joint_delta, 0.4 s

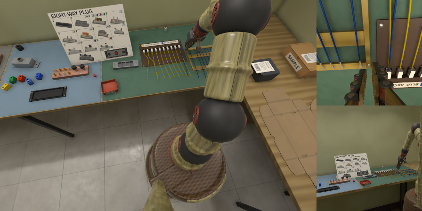R joints 37 8 37 86 23 23 -38, 600 -378 55, 44 -14 -88, 32 95 1, 10. Torso joints 29. Base. Camera 29 159 737, 37 -20 -91, -47 -88 0

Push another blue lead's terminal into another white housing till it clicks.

R522496512498524503454500
